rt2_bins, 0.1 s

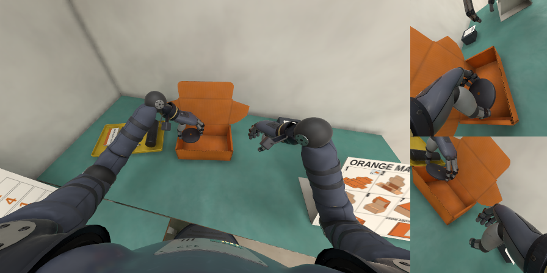R 456 -169 194, 6 3 -100, 91 40 7, 44, tips 15 17 125, 21 76 126, 4 77 125, -12 77 122, -27 79 109. L 519 105 138, -1 1 -100, -36 93 1, 80, tips 15 -1 124, 21 -96 126, 4 -97 125, -13 -92 121, -27 -93 107. Base. Head 5 52. Camera 126 6 630, 62 5 -78, 8 -100 0

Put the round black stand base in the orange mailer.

0 128 128 128 128 128 128 137 128 128 128 128 128 128 128 128 128 128 128 128 128 128 128 128 127 115 128 128 126 80 128 129 128 128 127 128 128 128 128 128 128 128 128 128 128 128 128 128 128 128
